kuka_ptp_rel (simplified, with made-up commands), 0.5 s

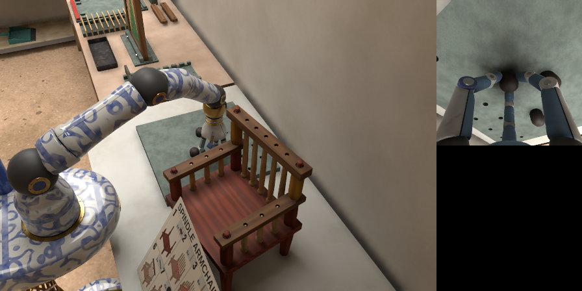R joints -11 65 19 69 -23 50 -85, 594 218 44, -1 0 -100, -51 86 1, 30, tips 0 -23 147, 19 11 147, -21 12 146. Torso joints 590. Base. Camera 228 -773 1064, 26 68 -68, 93 -37 -1

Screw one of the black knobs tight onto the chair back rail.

PTP_REL {A1 1.05, A2 -4.05, A3 0.96, A4 1.74, A5 0.54, A6 2.45, A7 -0.92}
GRIP(14.2)
SET_thumb({thumb_x 0.0, thumb_y 2.0, thumb_z -0.9})
SET_index({index_x -2.0, index_y 0.0, index_z -0.1})
SET_middle({middle_x 2.0, middle_y -2.0, middle_z -0.8})
